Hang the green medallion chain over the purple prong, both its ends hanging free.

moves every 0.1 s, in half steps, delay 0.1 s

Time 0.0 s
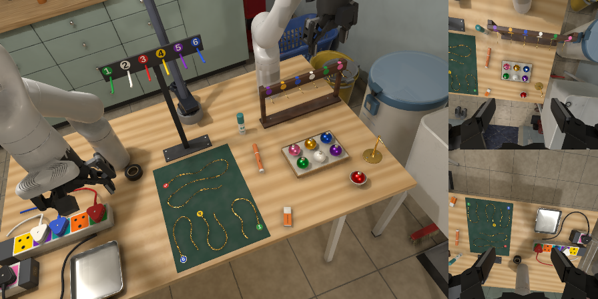C551 R412631331500600500410500457085e346571369 L549631431500600500590500543085e571566506

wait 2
L498498499
L496496499498498499500
L495494496496496499500
L495492496497494497500
L493490496497492497500
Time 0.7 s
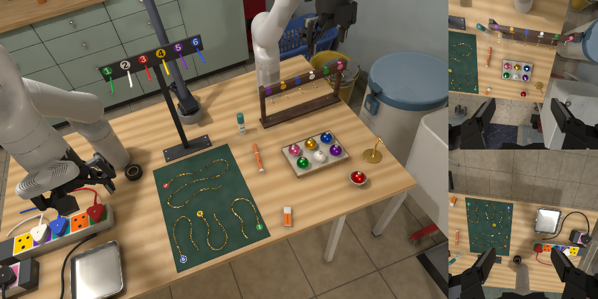C551 R412631331500600500410500457085e346571369 L548630431501600498589500545085e570565506

L490488492494492498500
L488486492492490498500
L484482491493488496500
L482482490493488496500
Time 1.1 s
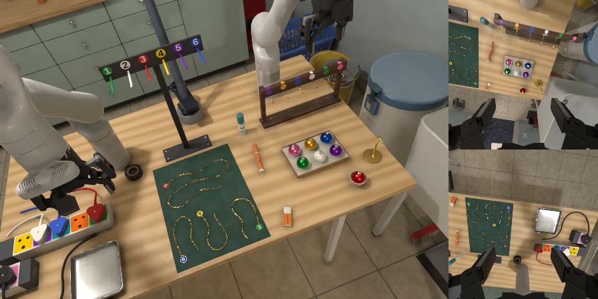C551 R412631331500600500410500457085e346571369 L546628429503600494586500551085e566563508

L478482489490488497500
L477482486490486497500
L475482486490484497500e459482510
L472482482489484496500e453480510
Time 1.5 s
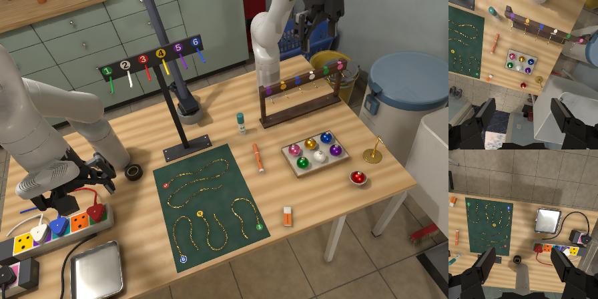C551 R412631331500600500410500457085e346571369 L542624427506599489581501558085e559560509

L470482482489484496500e453482508
L466484481489482496500e454482504
L465486478489482496500e451484501
L462488475489482496500e448484498
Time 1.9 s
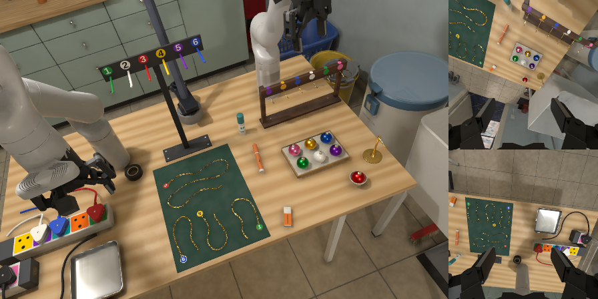C551 R412631331500600500410500457085e346571369 L535620423512598482572504569085e549556511

L460492474489482496500e447484495
L458496474490480497500e446486491
L455500469490480499500e447488489
L454504466490482499500e446488486
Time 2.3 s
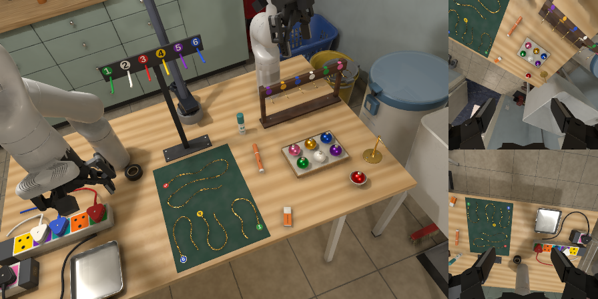C551 R412631331500600500410500457085e346571369 L526618417518595476561508579085e536552510

L454508466490482499500e445490482
L452514466491480501500e445492480
L453520464491480501500e445494474
L455526462493480502500
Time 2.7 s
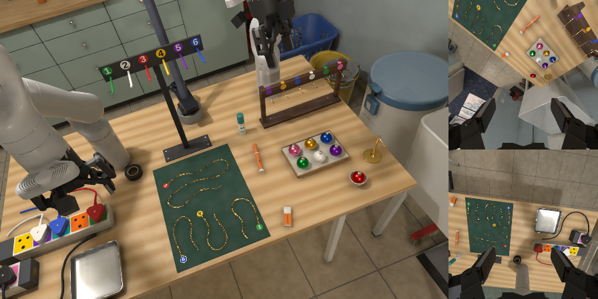C551 R412631331500600500410500457085e346571369 L517619410522594473550513586085e523550505

L454532462493480502500
L454538462492480504500
L455544462494482504500e456502460
L460550462496480505500e460506455
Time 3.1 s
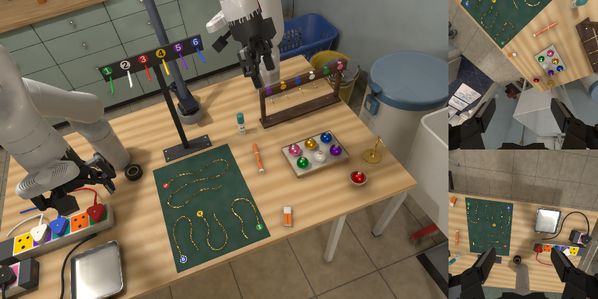C551 R412631331500600500410500457085e346571369 L505627401526593472533519592085e511549497

L462554462498480508500e461508452
L463558465498480508500e465510451
L467562466498480508500e470512450
L466566468499480510500e473514447
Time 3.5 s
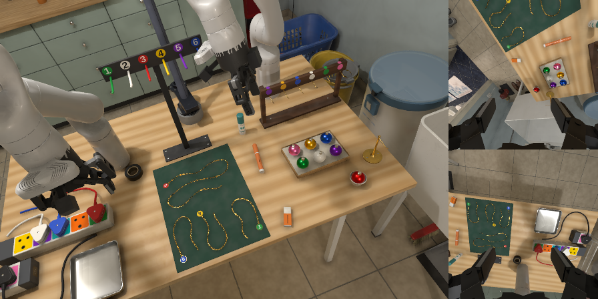C551 R412631331500600500410500457085e346571369 L497639392526593474517522596085e502551486

L470566469501478511500e477516446
L473568472501478511500e480516445
L476570476501478511500e486518447
L478570478501478511500e490520446
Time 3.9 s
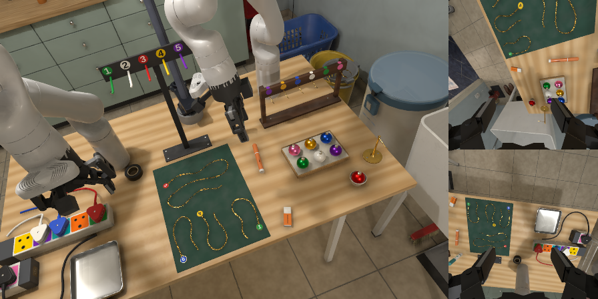C551 R412631331500600500410500457085e346571369 L490654385523595479499522598085e496555473

L476570482503478511500e492520447
L478570484503480511500e496522448
L482568486503480511500e500522449
L485564489505478512500e503522451
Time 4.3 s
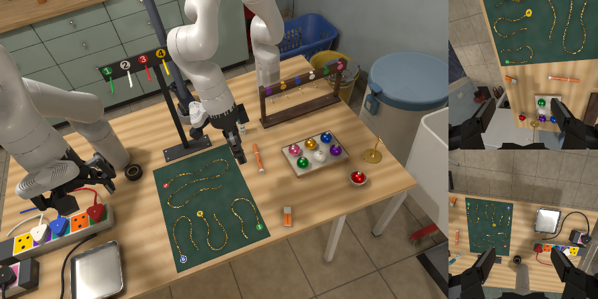C551 R412631331500600500410500457085e346571369 L485670381519597485481519596085e493560461

L484562491505478512500e505522453
L485558493503480509500e508522456
L485556495503482509500e509522459
L487550496505482512500e510520463
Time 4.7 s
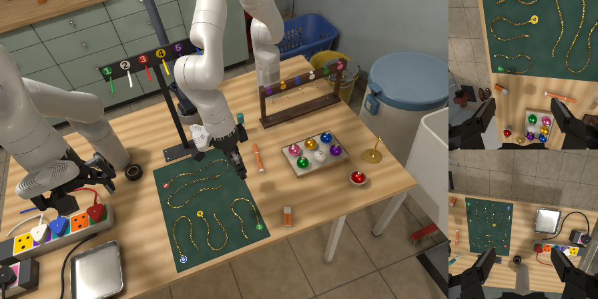C551 R412631331500600500410500457085e346571369 L481684379513599491463513592085e494565450

L489548496505482510500e511520466
L490542497504484508500e512520468
L490538499504484508500e511518472
L492534498503486509500e512516477
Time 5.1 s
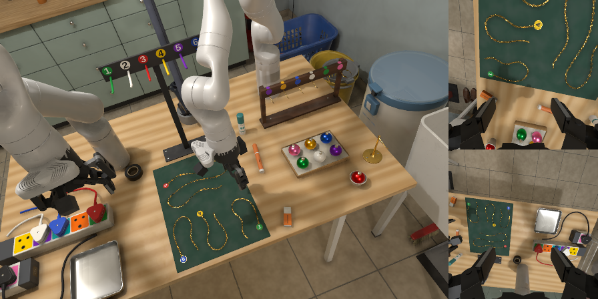C551 R412631331500600500410500457085e346571369 L479695378507600496450507586085e496570442

L492530499502488507500e511514478
L494526500503490505500
L494520500503492505500
L496518501503492505500
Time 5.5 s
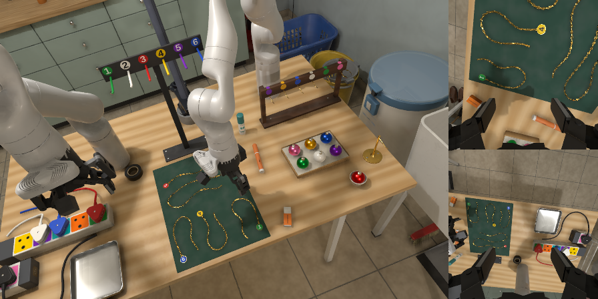C551 R412631331500600500410500457085e346571369 L477702378503600499442503581085e498573437

L494512500501494504500
L498510499
L500504500500498500500
hold
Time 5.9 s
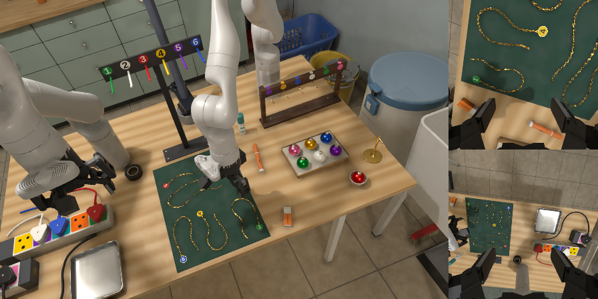C551 R412631331500600500410500457085e346571369 L476705378500600500438500579085e498575435

hold
L500504500500500500460
L499512497500500500460
L499528497500502500460
